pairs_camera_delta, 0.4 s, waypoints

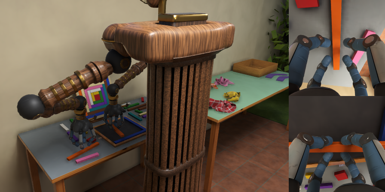R -219 220 1801, -2 93 36, -23 34 -91, 35, tips 0 -27 178, 28 0 178, -1 28 178, -28 0 178. L -385 300 1568, -2 93 36, 99 -2 10, 48, tips 0 34 179, 33 0 179, 0 -34 179, -34 0 179. Base. Camera 1715, 1 -93 -36

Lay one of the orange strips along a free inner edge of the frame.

R: position x=-45 y=+10 z=-23 rotation rx=-0.1 ry=-6.9 rz=-2.2 grip=-15 thumb thumb_x=+0 thumb_y=+2 thumb_z=-1 index index_x=-3 index_y=+3 index_z=-1 middle middle_x=+2 middle_y=-3 middle_z=-2 ring ring_x=+4 ring_y=-3 ring_z=-2 | L: position x=+0 y=+0 z=+0 grip=-1 thumb thumb_x=+0 thumb_y=+0 thumb_z=+0 index index_x=-1 index_y=+0 index_z=+0 middle middle_x=+0 middle_y=+1 middle_z=+0 ring ring_x=+1 ring_y=+0 ring_z=+0 | base forward=+0 left=+0 turn_left=+0.0
